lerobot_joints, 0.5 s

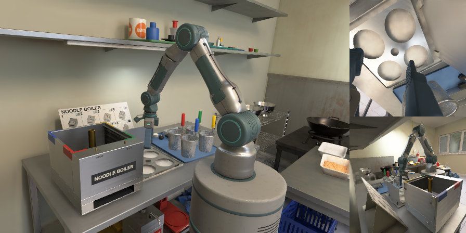R joints -16 34 113 -10 30 147, 539 121 121, 10 -6 -99, 84 -53 12, 90. Torso joints 196. Base. Camera -539 642 602, 82 -51 -27, -51 -86 6
{"j1.pos": -15.8, "j2.pos": 33.6, "j3.pos": 112.5, "j4.pos": -10.3, "j5.pos": 29.6, "j6.pos": 146.6, "grip.pos": 100, "t1.pos": 196.5, "forward.pos": 0.0, "left.pos": 0.0, "turn_left.pos": 0.0}

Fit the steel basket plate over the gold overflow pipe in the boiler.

{"j1.pos": -15.6, "j2.pos": 34.7, "j3.pos": 112.8, "j4.pos": -11.6, "j5.pos": 27.9, "j6.pos": 147.7, "grip.pos": 100, "t1.pos": 196.5, "forward.pos": 0.1, "left.pos": 0.2, "turn_left.pos": 0.0}
